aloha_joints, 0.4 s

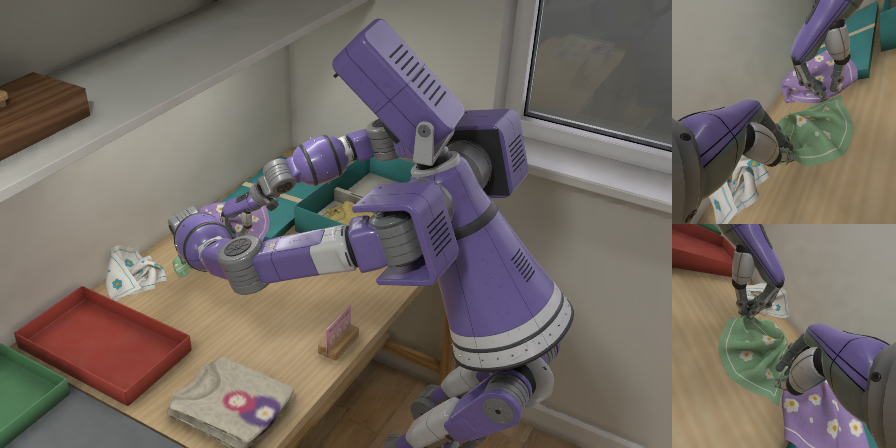R joints 100 24 -93 73 52 -40 40, 651 -28 61, 8 4 -100, 90 43 9, 6, tips 15 36 124, 22 59 126, 4 57 125, -13 61 123. L joints 96 28 -81 57 89 -39 -21, 678 108 63, 7 -6 -100, -74 67 -9, 0, tips 16 -39 125, 21 -52 126, 6 -48 125, -13 -47 121. Torso joints 424. Base. Camera -515 1331 1281, 44 -70 -55, -85 -53 0
[1.669, 0.487, -1.409, 0.997, 1.551, -0.675, -0.364, 0.00, 0.016, -0.039, 0.125, 0.021, -0.052, 0.126, 0.006, -0.048, 0.125, -0.013, -0.047, 0.121, 1.744, 0.415, -1.626, 1.271, 0.904, -0.700, 0.697, 0.07, 0.015, 0.036, 0.124, 0.022, 0.059, 0.126, 0.004, 0.057, 0.125, -0.013, 0.061, 0.123, 0.424, 0.000, 0.000, 0.000]

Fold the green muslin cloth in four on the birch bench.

[1.669, 0.488, -1.409, 0.998, 1.551, -0.675, -0.363, 0.00, 0.020, -0.075, 0.107, 0.019, -0.030, 0.117, 0.005, -0.038, 0.120, -0.013, -0.047, 0.121, 1.732, 0.357, -1.628, 1.155, 0.959, -0.674, 0.628, 0.46, 0.014, 0.018, 0.124, 0.021, 0.076, 0.126, 0.004, 0.076, 0.125, -0.013, 0.076, 0.123, 0.424, 0.000, 0.000, 0.000]
